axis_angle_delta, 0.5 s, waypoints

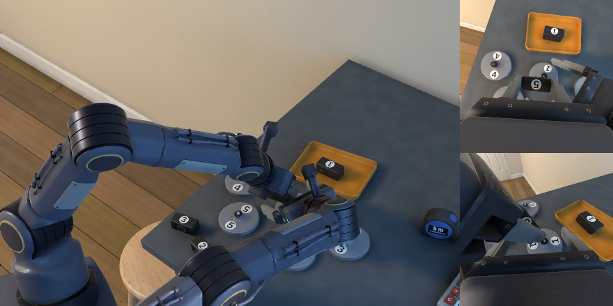R 567 247 927, -26 81 -52, 95 31 1, 104. L 550 257 957, 34 37 -87, 73 -68 0, 59. Camera 357 -824 2162, 7 71 -70, 97 -20 -11

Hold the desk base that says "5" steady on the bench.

right position: -10.3 0.4 0.2; rotation: -0.01 0.00 1.00 16.8
left position: -9.6 0.8 2.8; rotation: 0.02 0.03 1.00 12.9; gripper: 4.7
